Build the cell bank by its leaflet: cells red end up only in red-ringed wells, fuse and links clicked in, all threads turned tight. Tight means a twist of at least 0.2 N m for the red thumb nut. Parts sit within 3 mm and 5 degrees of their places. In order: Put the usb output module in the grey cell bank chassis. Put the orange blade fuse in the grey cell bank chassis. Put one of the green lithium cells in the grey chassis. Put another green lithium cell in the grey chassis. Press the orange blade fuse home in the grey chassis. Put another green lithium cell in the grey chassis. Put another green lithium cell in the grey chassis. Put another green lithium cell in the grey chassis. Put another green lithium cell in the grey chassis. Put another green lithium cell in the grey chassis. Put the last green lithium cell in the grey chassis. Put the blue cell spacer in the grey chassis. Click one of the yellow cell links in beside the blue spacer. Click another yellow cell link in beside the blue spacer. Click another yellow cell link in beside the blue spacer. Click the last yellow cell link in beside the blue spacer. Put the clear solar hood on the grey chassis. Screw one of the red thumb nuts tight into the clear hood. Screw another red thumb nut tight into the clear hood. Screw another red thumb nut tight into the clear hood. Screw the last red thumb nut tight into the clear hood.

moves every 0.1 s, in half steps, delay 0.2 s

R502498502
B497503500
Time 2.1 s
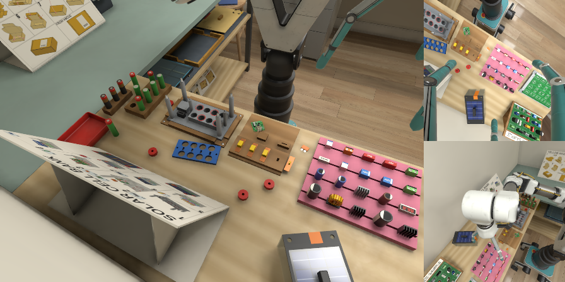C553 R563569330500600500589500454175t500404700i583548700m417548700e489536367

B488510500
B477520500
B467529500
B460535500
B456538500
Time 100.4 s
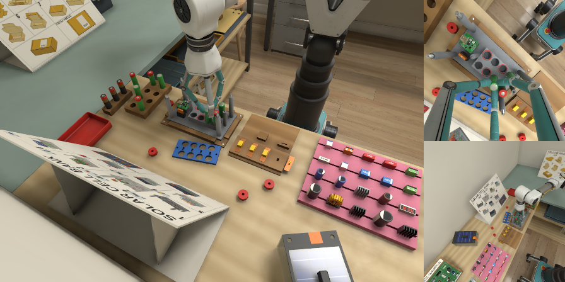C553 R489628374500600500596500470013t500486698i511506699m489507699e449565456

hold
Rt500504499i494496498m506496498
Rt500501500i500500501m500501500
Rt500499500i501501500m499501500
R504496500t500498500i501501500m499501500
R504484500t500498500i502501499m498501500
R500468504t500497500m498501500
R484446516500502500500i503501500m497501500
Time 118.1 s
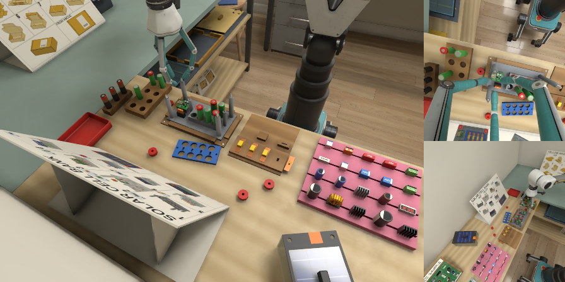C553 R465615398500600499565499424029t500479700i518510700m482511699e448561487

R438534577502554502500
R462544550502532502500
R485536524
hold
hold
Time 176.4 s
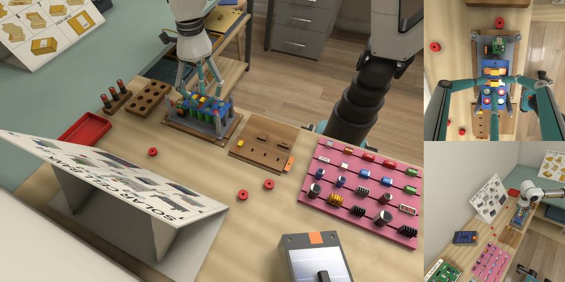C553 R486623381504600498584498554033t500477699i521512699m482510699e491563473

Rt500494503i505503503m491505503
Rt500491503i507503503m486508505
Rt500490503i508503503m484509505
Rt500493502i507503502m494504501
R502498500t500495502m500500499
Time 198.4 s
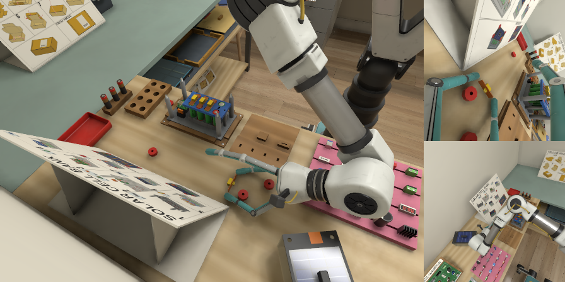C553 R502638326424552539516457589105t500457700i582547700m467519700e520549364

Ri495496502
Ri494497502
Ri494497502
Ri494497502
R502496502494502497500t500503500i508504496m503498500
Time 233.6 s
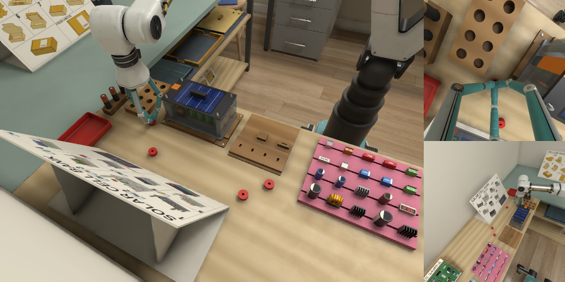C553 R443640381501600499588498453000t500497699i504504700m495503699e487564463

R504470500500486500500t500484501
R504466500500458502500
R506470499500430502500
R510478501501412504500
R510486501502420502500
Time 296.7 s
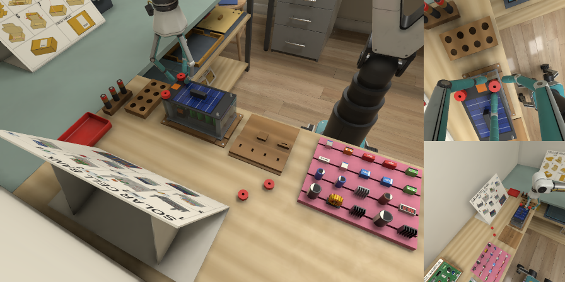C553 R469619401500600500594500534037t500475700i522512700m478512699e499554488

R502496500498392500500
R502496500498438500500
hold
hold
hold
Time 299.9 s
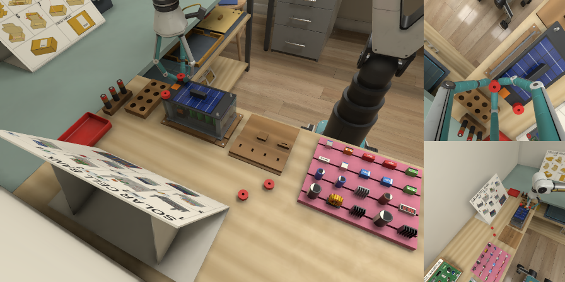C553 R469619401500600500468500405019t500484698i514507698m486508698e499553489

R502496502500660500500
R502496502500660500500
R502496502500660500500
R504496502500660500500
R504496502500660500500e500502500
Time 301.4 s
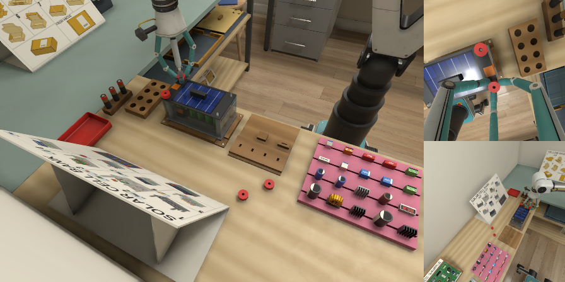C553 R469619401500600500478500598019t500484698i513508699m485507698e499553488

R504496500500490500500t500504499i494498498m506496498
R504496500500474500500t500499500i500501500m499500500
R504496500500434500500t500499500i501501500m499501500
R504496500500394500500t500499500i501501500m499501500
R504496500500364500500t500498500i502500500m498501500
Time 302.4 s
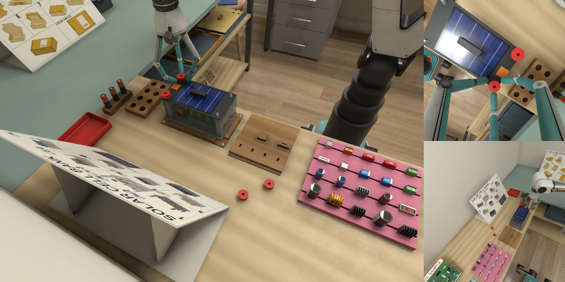C553 R469619401500600500405500532034t500477699i521512699m479511699e499553488

R502496500500342500500m500501501
R504498502500342500500
R504498502500342500500e500504500
R504498500500344500500
R502496500500344500500
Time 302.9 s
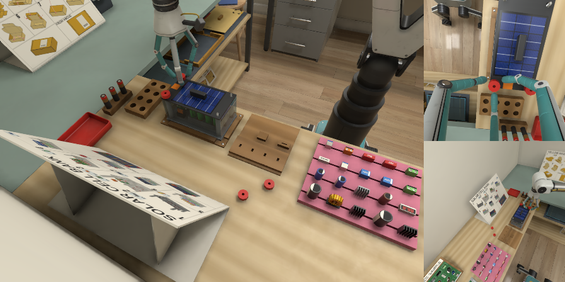C553 R469619401500600500428500431037t500475700i522513699m479512700e499553488

R502496500500344500500
R502496500500342500500
R502498500500342500500
R502498500500342500500
R504496500500344500500e498506498
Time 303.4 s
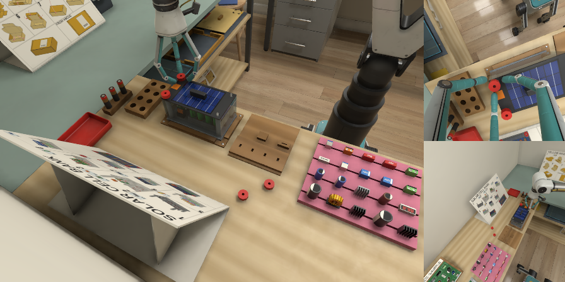C553 R469619401500600500528500404037t500475700i522513699m479512700e499554488

R504496500500344500500
R504496500500344500500
R504498500500342500500
R502498500500342500500
R502496500500342500500
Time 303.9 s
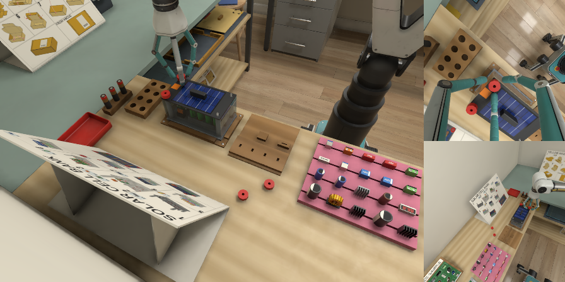C553 R469619401500600500598500480037t500475700i522513699m479512700e499554488

R502496500500344500500
R504498500500344500500e501504504
R504498502498352500500
R504498500498392500500
R502496500500438500500
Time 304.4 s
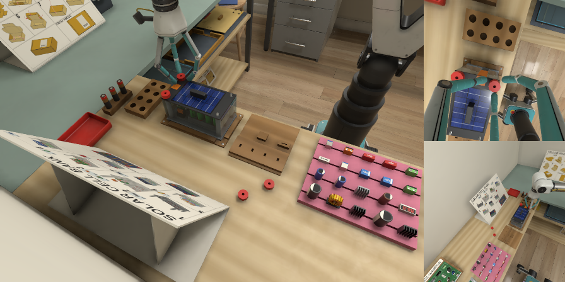C553 R469619401500600500563500578037t500475700i522513699m479512700e499554488

hold
R502498500
hold
hold
hold
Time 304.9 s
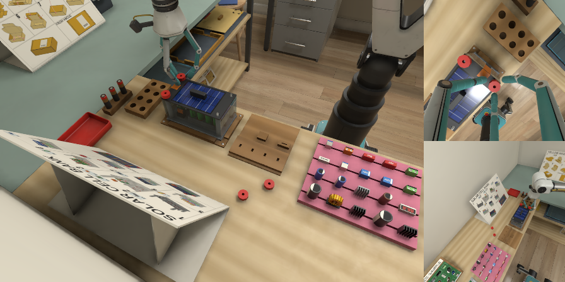C553 R469619401500600500530500595037t500475700i522513699m479512700e498554488

Rt500506500i496497500m505497500
Ri491495500
Rt500506500m505497500
Rt500506500i496498500m505497500
Rt500503499i498499499m503498499
Rt500507497i491495496m510494496
Rt500512495i484491493m516491493
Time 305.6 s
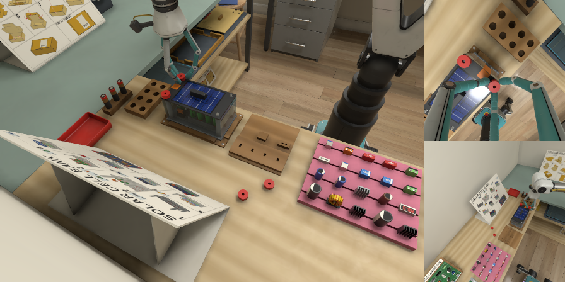C553 R469619401500600500530500595023t500483700i515509700m484509700e499554488

Rt500513495i483490493m517491493
R504496500500526500500t500512496i484491494
R504496502500572500500
R504496502500616502500
R502496502500644502500e500502500
R502496502500654502500
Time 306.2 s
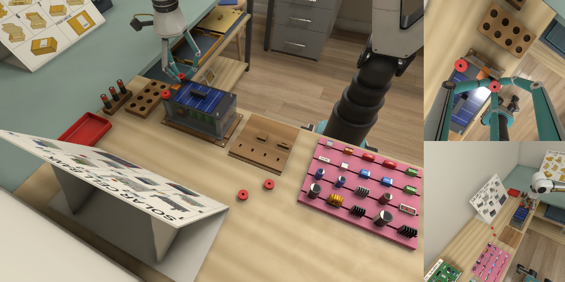C553 R469619401501600500542499591020t500484699i514508699m486508699e499554488

R502496502500658500500t500512496i482491493m517491494
R504496502500660500500t500514495i479489492m519489492
R504496500500660500500t500516495i477488491m522487491
R504496500500660500500t500517494i476488490
R504496500500660500500
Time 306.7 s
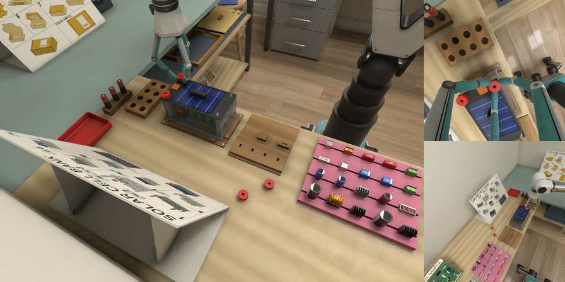C553 R469619401500600500600500499019t500485698i514508699m486508699e499554488

R504496500500660500500e500502500
R504496500500660500500
R504496500500660500500
R504496500500660500500
R504496500500658500500
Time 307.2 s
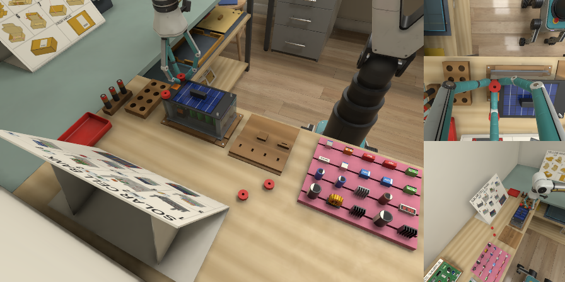C553 R469619401500600500543500410019t500485698i514508699m486508699e499554488

R504496500500658500500e498504498
R502496498500660500500i476487490m523488490
R502496498500660500500
R502496500500660500500
R504496500502660500500
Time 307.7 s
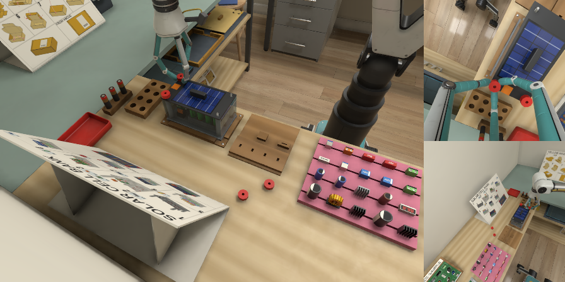C553 R469619401500600500439500421019t500485698i514508699m486508699e499554489

R504496500502660500500
R502496500500660500500
R502496500500660502500
R502496500500660502500e500502500
R502496500500660500500
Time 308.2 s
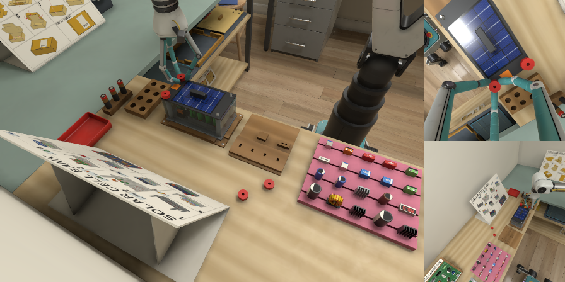C553 R469619401501600500402501519019t500485698i514507699m486508699e499553488

R502496500500660500500
R502496502500632500500i475489490m522488491
R502496502500586500500
hold
hold
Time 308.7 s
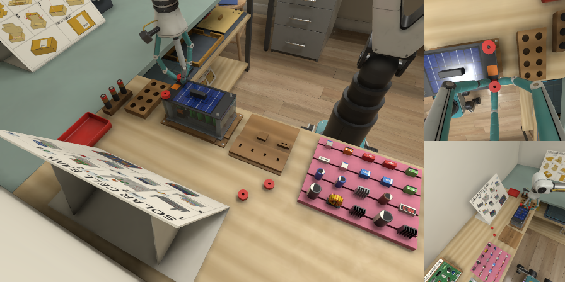C553 R469619401500600500467500594019t500485698i514508699m486508699e499553488

hold
hold
hold
R504494502500490500500t500512496i481491493m517491493
R504494502500474500500t500504499i494497498m506497498
R502492502500434500500t500499500i501500500m500501500
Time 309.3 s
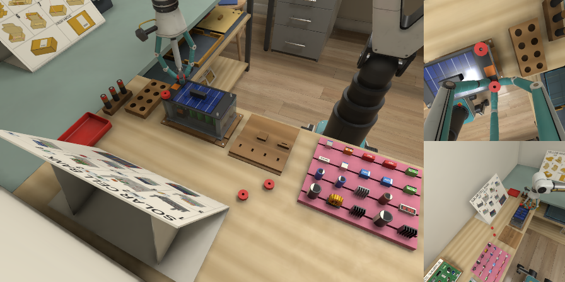C553 R469619401501600500478501598019t500485698i514508699m486508699e499553489

R504492502500394502500t500499500i501501500m499501500
R504494500500364502500t500499500i502501500m499502500
R504496500500350500500t500499500i502501500m498501500e498506498
R504498500500344500500t500495500i505502500m495503500
R502498500500344500500t500494500
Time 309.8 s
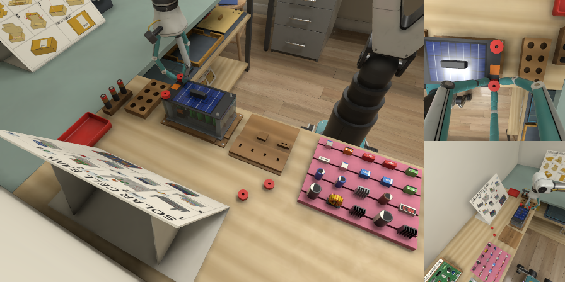C553 R469619401500600500443500582023t500482699i515510699m484509699e499552489

R502496500500344500500
R504496500500344500500i502501500m498501500
R504496500500342500500e497508496
R504498500500342500500
R502496500500342500500
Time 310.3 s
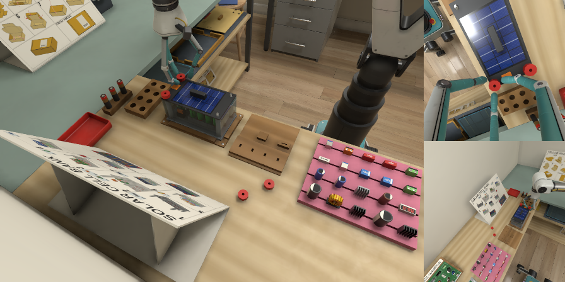C553 R469619401500600500402500479036t500475699i521512699m479512699e499553488

R502498500500342500500
R502498500500344500500
R502496500500344500500
R504496500500344500500
R504496500500342500500
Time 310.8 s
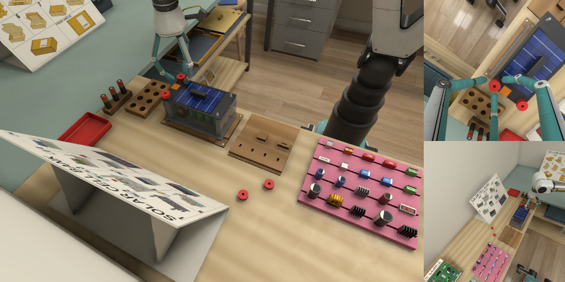C553 R469619401500600500474500403037t500475699i522512699m479512699e499554488

R504498500500342500500e500504500
R502496500500342500500
R502496500500344500500
R502496500500344500500
R504498502500344500500
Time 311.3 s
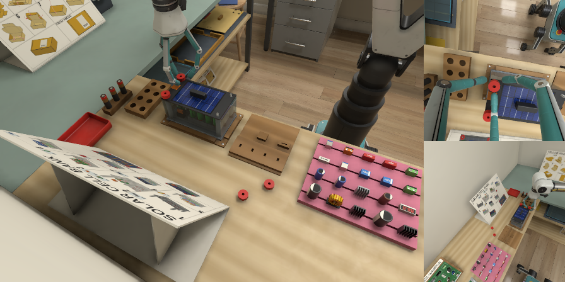C553 R469619401500600500574500433037t500475699i522512699m479512699e499554488

R504498502498342500500e501506504
R504496500498342500500
R502496500498342500500
R502498500500344502500
R502500500500352502500
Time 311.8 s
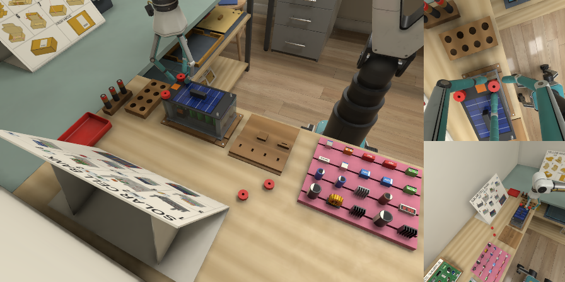C553 R469619401501600500594500534037t500475699i522512699m479512699e499554488

R504498500500392500500
R504498500500438500500
hold
hold
hold
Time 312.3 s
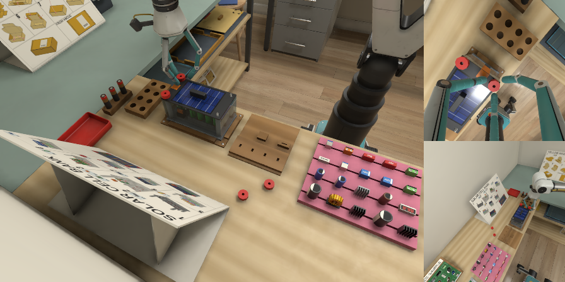C553 R469619401500600500536500593037t500475699i522512699m479512699e499554488

hold
hold
Rt500505500i496498500m504498500
Rt500510500i491495500m509495500
Rt500502499i496498499m504498499
Rt500508497i488493496m512493496
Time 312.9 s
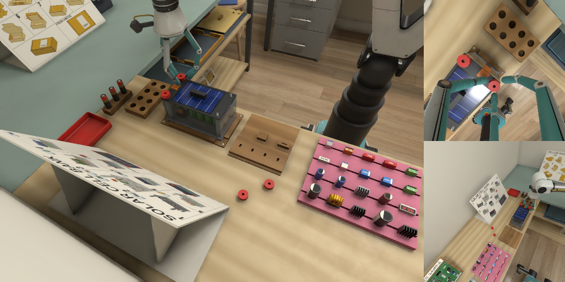C553 R469619401500600500530500595032t500478699i520511699m480511699e499554488

Rt500502500i498499500m502499500
Rt500509498i490494497m510494497
Rt500515496i482489493m519489493
Rt500519494i477486490m523486490
R502498500500526500500t500518494
R502496500500572500500
R502498500500616500500
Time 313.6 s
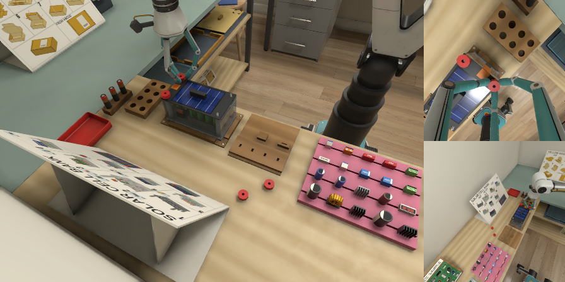C553 R469619401500600500530500595019t500484698i513508698m487508698e499554488

R502498500500642500500
R502498500500652502500e500502500
R502498502500656502500
R502498502500658500500
R502498502500658500500
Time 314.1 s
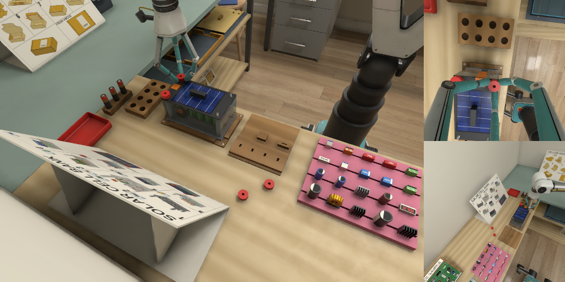C553 R469619401500600500579500561019t500484698i513508698m487509698e499554488

R502498502500658500500
R502498502500658500500
R504498502500658500500e500502500
R504498502500658500500m521484490
R504498502500658500500
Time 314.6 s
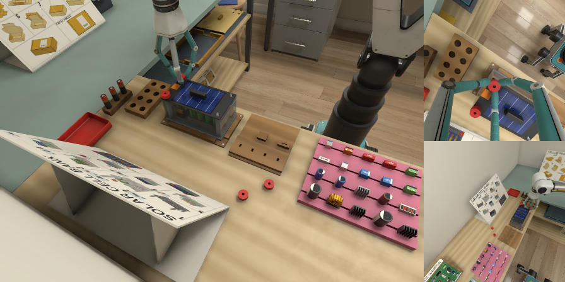C553 R469619401500600500585500448019t500484698i513509698m487509698e499554489

R504498502500658500500
R504498502500658500500
R504498502500658500500
R504498502500658500500
R504498502500658500500e498504498
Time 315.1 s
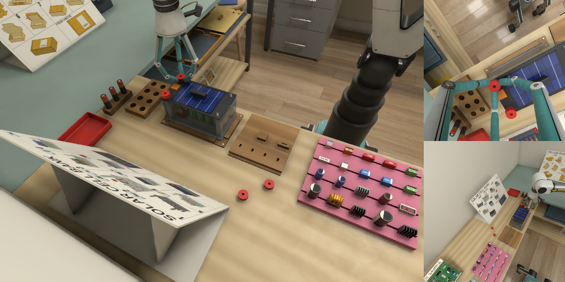C553 R469619401500600500493500400019t500484698i513509698m487509698e499553489

R504498502500658500500
R504498500500658500500
R502498500500640500500
R504498500500608500500
R504498500500578500500
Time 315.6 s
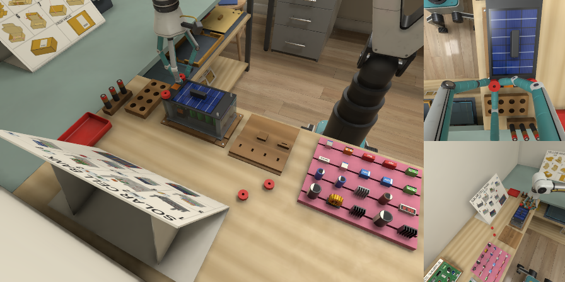C553 R469619401500600500408500461019t500484698i513508698m487509698e499553488

R504498500500560500500
R502498500500554500500
R502498500500552500500i477488490m519483490
R502498500500550500500
R504498500500550502500
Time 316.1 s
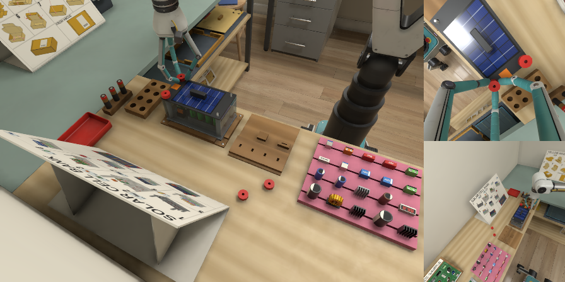C553 R469619401500600501402500520019t500484698i514507698m488509698e499553488

R504498500500550502500
R504498500500550502500i476490491m518482491
R502498498500542500500
hold
R502498498500514500500m517480491
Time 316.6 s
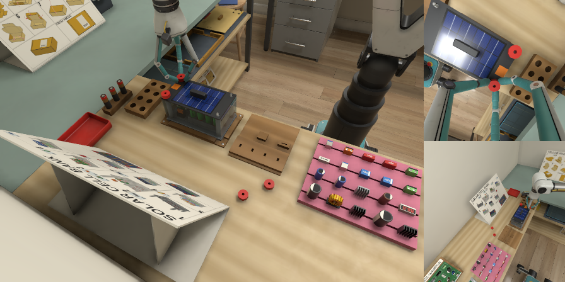C553 R469619402500600500413500549019t500484698i515507698m488510698e499553488

hold
Ri475491490m516479491
hold
R502498500500502500500
R502498500500516500500
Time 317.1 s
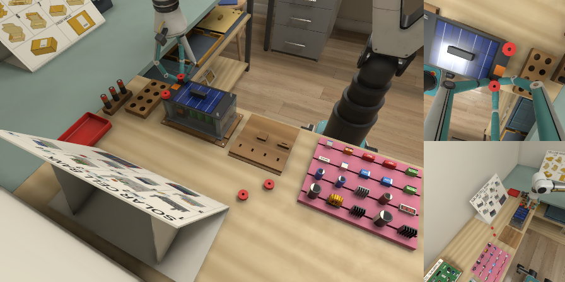C553 R469619401500600500422500562019t500484698i514507698m488510698e499553488

R502498500500530500500e501506504
R502498500500542500500i474492490m516478491
R502498500500548500500
R502498500500550500500
R502498500500552502500i474493490m518484491
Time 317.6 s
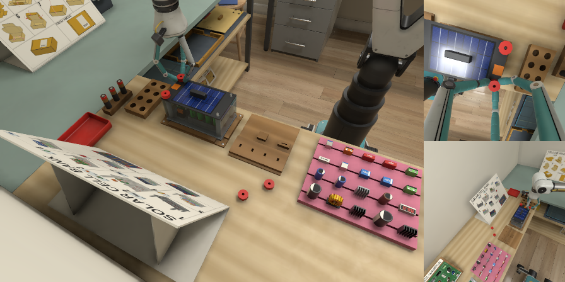C553 R469619402500600500430500571019t500484698i514507698m488509698e499553488

R500498500500552502500m519486491
R500498500500550500500
R500498500500536500500
R500498502500522500500i472495490
hold
